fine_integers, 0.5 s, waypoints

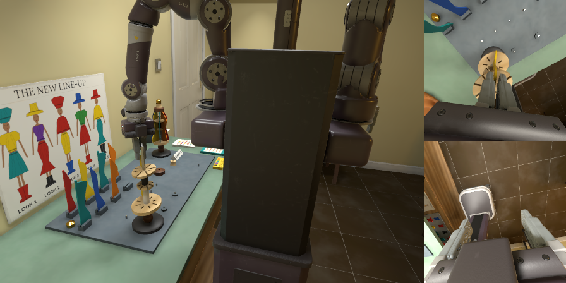R 303 -279 350, 0 0 -100, 0 -100 0, 94. L -11 430 270, -1 -1 -100, 72 -69 0, 10. Base. Camera -712 -6 621, 90 24 -35, 26 -96 2
30321,-27933,35024,-31414,-3,17,9400,-1064,43045,26952,28861,12277,-155,1019,0,0,0

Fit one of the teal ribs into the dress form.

30328,-27940,35018,-31414,-2,26,9400,-1502,43862,31134,29095,11763,-155,1019,-3,0,0
